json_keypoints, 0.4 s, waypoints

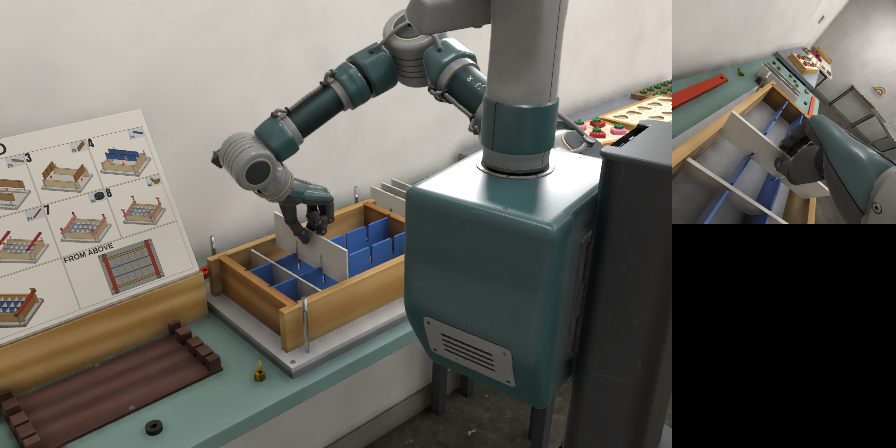R 506 -149 118, -2 -13 -99, -6 -99 13, 0, tips 16 41 123, 21 56 125, 4 54 125, -10 40 66, -21 39 59. Base. Camera -253 630 660, 60 -67 -43, -76 -65 -3
{"arm": {"points": [507.7, -133.8, 236.9, 506.4, -139.0, 116.6, 505.2, -158.8, 119.1], "thumb": [15.7, 40.8, 123.4], "index": [21.0, 55.6, 125.0], "middle": [3.6, 54.3, 124.8], "ring": [-9.9, 40.1, 65.7], "little": [-21.5, 39.2, 59.3]}, "base": [0.0, 0.0, 0.000]}

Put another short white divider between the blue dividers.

{"arm": {"points": [507.6, -132.7, 205.2, 505.8, -138.9, 85.0, 504.8, -158.7, 87.7], "thumb": [16.9, 52.1, 119.1], "index": [20.6, 49.1, 122.6], "middle": [3.6, 51.0, 123.5], "ring": [-10.0, 40.1, 66.1], "little": [-21.0, 39.3, 59.8]}}
